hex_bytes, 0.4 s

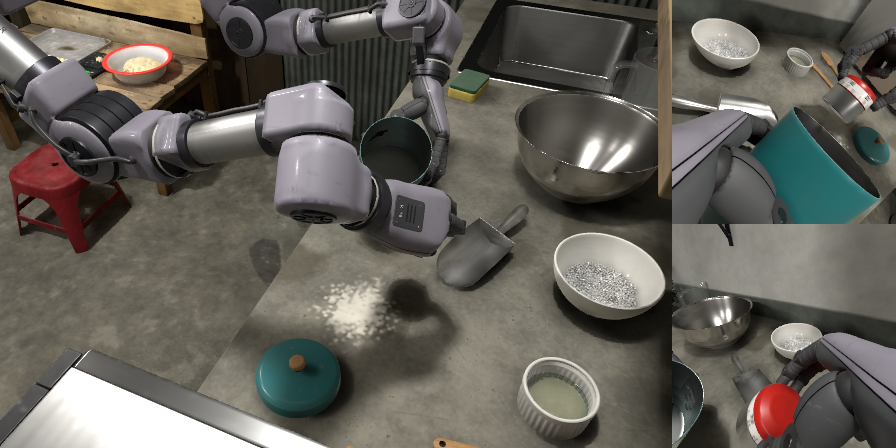R 99 478 543, 6 79 61, 99 3 -13, 53, tips 15 13 125, 23 80 125, 5 82 125, -12 43 56, -28 40 50. L 93 515 728, -71 57 -42, -69 -42 59, 96, tips 15 9 124, 26 -108 122, 5 -106 125, -16 -106 122, -40 -102 103. Base. Camera 650, 0 67 74, 100 0 0

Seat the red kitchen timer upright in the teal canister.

A7B8268EB843B3879B99480080080080080080080080080080080080080080080077D86367A75856D5CE1B8800800800800800800800800800800800800800800800800800800
